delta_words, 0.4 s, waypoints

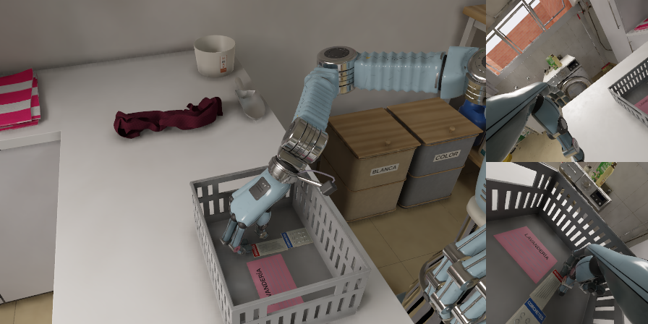R 25 687 568, 21 96 16, -86 26 -44, 25, tips 16 68 126, 26 110 127, 7 109 127, -9 63 72, -21 60 63. L 251 348 236, 0 100 0, 95 0 30, 108, tips 16 -23 126, 25 -155 127, 6 -155 127, -11 -156 122, -28 -156 103. Camera 1523, 0 64 77, 100 0 0

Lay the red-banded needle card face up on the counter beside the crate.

R right 15 up 39 away 4 tipaway 2 cw 1 tipright 4 open 1t500500501i499500500m500500500r500500500l501500500 L right 0
